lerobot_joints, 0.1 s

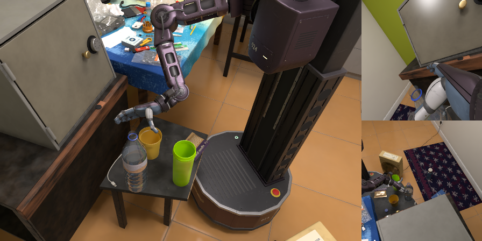R joints 75 24 -128 101 -21 -73 -156, 548 -8 314, 61 71 -34, 76 -65 0, 81, tips 12 -31 89, 18 110 90, 3 111 91, -11 111 88, -26 105 71. Torso joints 571. Camera 698 609 1041, -31 -60 -73, -92 39 6
{"j1.pos": 74.6, "j2.pos": 24.5, "j3.pos": -128.1, "j4.pos": 101.4, "j5.pos": -20.8, "j6.pos": -73.4, "j7.pos": -156.4, "grip.pos": 100, "thumb_x.pos": 12.3, "thumb_y.pos": -31.3, "thumb_z.pos": 89.0, "index_x.pos": 17.7, "index_y.pos": 110.4, "index_z.pos": 89.9, "middle_x.pos": 3.2, "middle_y.pos": 110.7, "middle_z.pos": 90.6, "ring_x.pos": -10.7, "ring_y.pos": 111.5, "ring_z.pos": 87.9, "little_x.pos": -26.0, "little_y.pos": 104.6, "little_z.pos": 70.6, "t1.pos": 571.2}

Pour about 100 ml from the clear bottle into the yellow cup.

{"j1.pos": 68.6, "j2.pos": 24.3, "j3.pos": -125.6, "j4.pos": 96.3, "j5.pos": -24.8, "j6.pos": -72.3, "j7.pos": -156.1, "grip.pos": 100, "thumb_x.pos": 12.4, "thumb_y.pos": -31.0, "thumb_z.pos": 89.4, "index_x.pos": 17.7, "index_y.pos": 110.5, "index_z.pos": 90.0, "middle_x.pos": 3.2, "middle_y.pos": 110.7, "middle_z.pos": 90.5, "ring_x.pos": -10.6, "ring_y.pos": 110.9, "ring_z.pos": 87.9, "little_x.pos": -26.2, "little_y.pos": 105.3, "little_z.pos": 69.5, "t1.pos": 572.1}
